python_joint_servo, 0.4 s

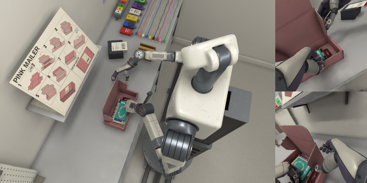R joints -1 30 -13 94 84 -49 -7, 460 -141 898, -16 77 -62, 97 24 5, 56, tips 15 11 124, 21 81 125, 4 82 125, -13 82 122, -27 84 109. L joints -8 8 -50 104 -23 -60 56, 341 -53 814, 0 -22 -98, -100 7 -1, 0, tips 15 -41 124, 20 -53 125, 4 -52 125, -13 -52 121, -27 -51 109. Torso joints 842. Base. Camera 164 412 2122, 13 -40 -91, -94 -33 1
right.servo_j([-0.024, 0.516, -0.230, 1.643, 1.473, -0.857, -0.127])
right.gripper.move(0.056)
right.move_thumb(0.015, 0.011, 0.124)
right.move_index(0.021, 0.081, 0.125)
right.move_middle(0.004, 0.082, 0.125)
right.move_ring(-0.013, 0.082, 0.122)
right.move_little(-0.027, 0.084, 0.109)
left.servo_j([-0.141, 0.140, -0.870, 1.816, -0.402, -1.039, 0.978])
left.gripper.move(0.000)
left.move_thumb(0.015, -0.041, 0.124)
left.move_index(0.020, -0.053, 0.125)
left.move_middle(0.004, -0.052, 0.125)
left.move_ring(-0.013, -0.052, 0.121)
left.move_little(-0.027, -0.051, 0.109)
torso.move(0.842)
base.move(0.000, 0.000, 0.000)

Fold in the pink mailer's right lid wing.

right.servo_j([-0.020, 0.483, -0.260, 1.668, 1.383, -0.811, -0.027])
right.gripper.move(0.008)
right.move_thumb(0.018, 0.048, 0.116)
right.move_index(0.021, 0.061, 0.122)
right.move_middle(0.004, 0.069, 0.123)
right.move_ring(-0.013, 0.074, 0.122)
right.move_little(-0.027, 0.075, 0.109)
left.servo_j([-0.139, 0.137, -0.869, 1.791, -0.402, -1.029, 0.984])
left.move_thumb(0.020, -0.075, 0.104)
left.move_index(0.019, -0.033, 0.116)
left.move_middle(0.005, -0.044, 0.120)
left.move_ring(-0.012, -0.048, 0.120)
